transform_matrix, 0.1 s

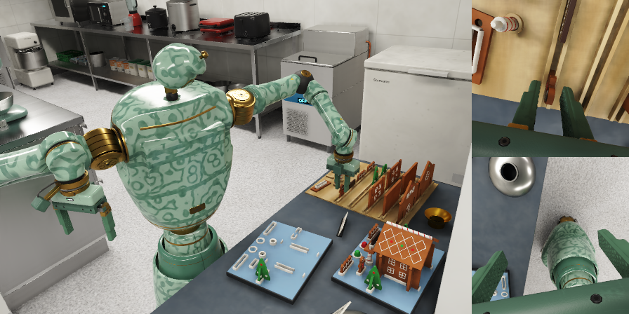R 360 -361 322, 0 0 -100, -76 -65 0, 110. L 310 530 52, 0 0 -100, 96 27 0, 25. Base. Camera 1183 -416 871, -77 44 -47, 53 84 -9
right matrix: 0.651 -0.759 0.001 0.360 -0.759 -0.651 -0.002 -0.361 0.002 0.000 -1.000 0.322; gripper: 0.110
left matrix: -0.267 0.964 -0.001 0.310 0.964 0.267 0.002 0.530 0.002 -0.001 -1.000 0.052; gripper: 0.025
base: 0.000 0.000 0.000

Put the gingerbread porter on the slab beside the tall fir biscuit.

left matrix: -0.267 0.964 0.001 0.310 0.964 0.267 0.003 0.530 0.002 0.002 -1.000 0.044
